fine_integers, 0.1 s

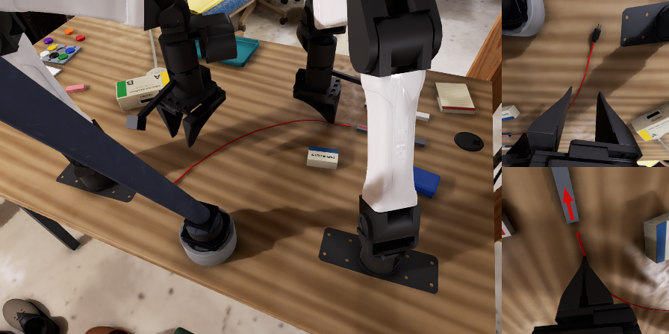R 375 -159 15, -9 -2 -100, -99 6 9, 0. L 148 111 106, -2 2 -100, 31 95 1, 45. Camera -222 -197 570, 57 25 -78, 33 -94 -6
37539,-15853,1510,21009,-22324,-720,0,14753,11127,10555,-4935,-30826,-195,4500

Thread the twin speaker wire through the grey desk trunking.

37571,-15969,1457,21063,-22356,-715,0,14757,11136,10546,-4910,-30828,-199,4491
